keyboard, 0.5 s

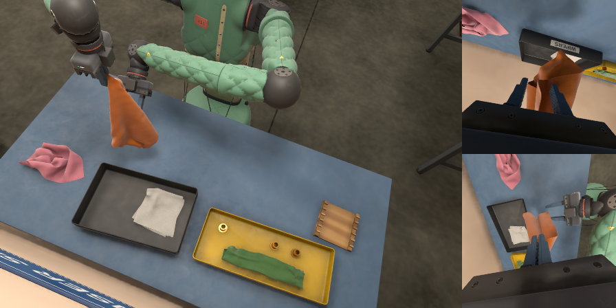R -280 637 525, 0 100 0, 22 0 98, 2. L -271 865 574, -17 53 -83, 98 0 -20, 45. Base. Camera 1089, 8 89 45, 100 -9 0

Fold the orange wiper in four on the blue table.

R> x2 L> a2 f7 s11
